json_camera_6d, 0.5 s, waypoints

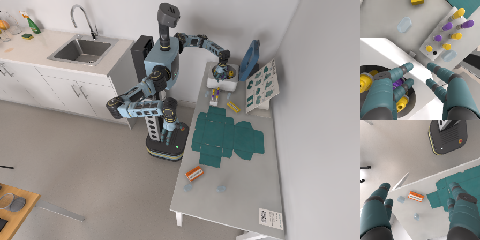R -45 75 984, 1 61 79, 56 -65 50, 112, tips 19 -66 131, 19 66 131, -19 66 131, -19 -66 131. L 332 -348 1470, 1 61 79, -91 34 -25, 25, tips 19 21 131, 19 -21 131, -19 -20 131, -19 20 131. Base. Camera 1094, -1 -61 -79
{"right": {"position": [-0.045, 0.075, 0.984], "rotation": [-0.825, -0.441, 0.353, 0.565, -0.654, 0.503], "gripper": 0.112, "thumb": [0.019, -0.066, 0.131], "index": [0.019, 0.066, 0.131], "middle": [-0.019, 0.066, 0.131], "ring": [-0.019, -0.066, 0.131]}, "left": {"position": [0.332, -0.348, 1.470], "rotation": [0.422, 0.717, -0.555, -0.907, 0.343, -0.246], "gripper": 0.025, "thumb": [0.019, 0.021, 0.131], "index": [0.019, -0.021, 0.131], "middle": [-0.019, -0.020, 0.131], "ring": [-0.019, 0.020, 0.131]}, "base": [0.000, 0.000, 0.000]}

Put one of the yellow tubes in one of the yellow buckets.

{"right": {"position": [-0.046, 0.075, 0.984], "rotation": [-0.825, -0.441, 0.353, 0.565, -0.655, 0.502], "gripper": 0.112, "thumb": [0.019, -0.066, 0.131], "index": [0.019, 0.066, 0.131], "middle": [-0.019, 0.066, 0.131], "ring": [-0.019, -0.066, 0.131]}, "left": {"position": [0.322, -0.304, 1.475], "rotation": [0.330, 0.745, -0.580, -0.944, 0.267, -0.193], "gripper": 0.025, "thumb": [0.019, 0.021, 0.131], "index": [0.019, -0.021, 0.131], "middle": [-0.019, -0.020, 0.131], "ring": [-0.019, 0.020, 0.131]}, "base": [0.000, 0.000, 0.000]}
